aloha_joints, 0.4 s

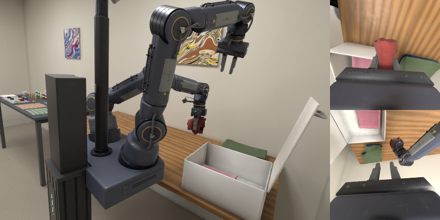R joints 32 -7 26 75 2 90 -23, 398 -301 564, 36 27 -89, -28 94 17, 28. L joints -68 79 -70 66 -129 -80 117, 487 -124 231, 0 0 -100, 96 28 0, 28. Torso joints 593. Base. Camera -360 -678 550, 70 68 -23, 71 -70 8
[-1.187, 1.373, -1.214, 1.147, -2.256, -1.390, 2.040, 0.25, 0.561, -0.120, 0.456, 1.304, 0.034, 1.572, -0.408, 0.25, 0.593, 0.000, 0.000, 0.000]

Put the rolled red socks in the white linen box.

[-1.188, 1.373, -1.215, 1.148, -2.256, -1.390, 2.040, 0.24, 0.560, -0.120, 0.457, 1.304, 0.034, 1.572, -0.407, 0.25, 0.593, 0.002, -0.017, -0.008]
